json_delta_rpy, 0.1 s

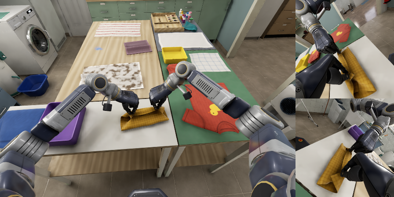R 516 -73 71, 3 0 -100, -19 98 0, 0, tips 15 42 126, 16 54 126, 6 45 63, -10 43 56, -22 41 51. L 492 54 71, -3 -1 -100, -18 98 0, 0, tips 15 -39 125, 17 -51 126, 6 -45 63, -10 -43 56, -22 -42 51. Base. Camera 112 -4 621, 64 -3 -76, -5 -100 0

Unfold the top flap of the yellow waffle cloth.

{"right": {"position": {"x": 12.5, "y": 0.5, "z": 3.3}, "rotation": {"roll": 0.0, "pitch": -0.5, "yaw": 0.0}}, "left": {"position": {"x": 11.8, "y": 4.3, "z": 3.4}, "rotation": {"roll": -0.4, "pitch": 2.1, "yaw": 0.0}}}
